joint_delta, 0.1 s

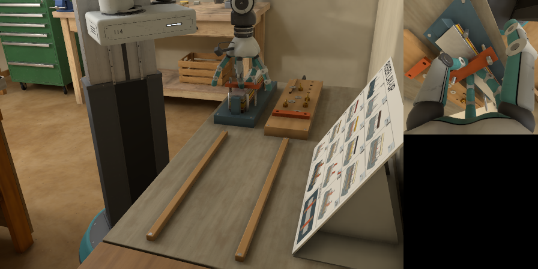R joints -49 30 128 -1 22 -85, 323 300 75, 1 -1 -100, -71 71 -1, 24, tips 0 -22 146, 89 -29 145, 12 15 146, -12 15 146, -89 -29 145. Torso joints 815. Camera 1382 -328 491, -82 37 -44, 43 90 -5

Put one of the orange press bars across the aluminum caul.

R501503498499498500485t500512494i500500500m502492497r499491497l500500500
